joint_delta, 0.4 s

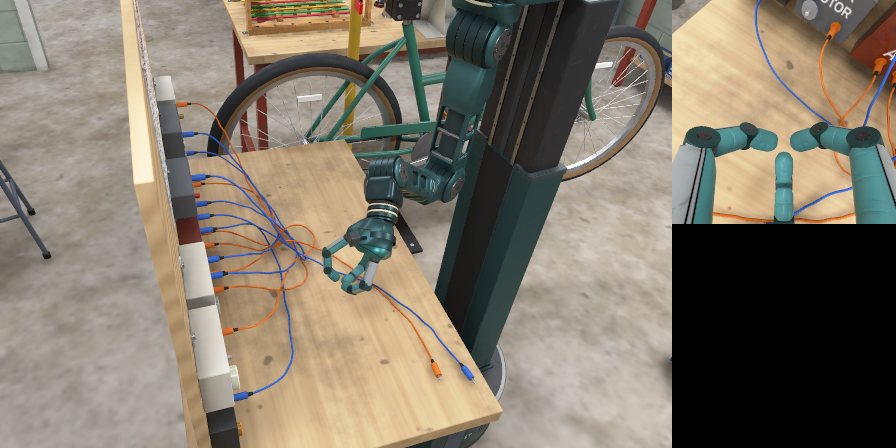R joints -23 -1 130 29 -78 109, 449 193 116, 59 10 -80, 0 -99 -12, 16, tips 0 -16 136, 14 8 136, -14 8 137. Torso joints 726. Base. Camera 796 858 938, -33 -67 -66, -91 41 5

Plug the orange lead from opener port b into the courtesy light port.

R443467485585565603501t500500500i500500500m500500500 B500500500
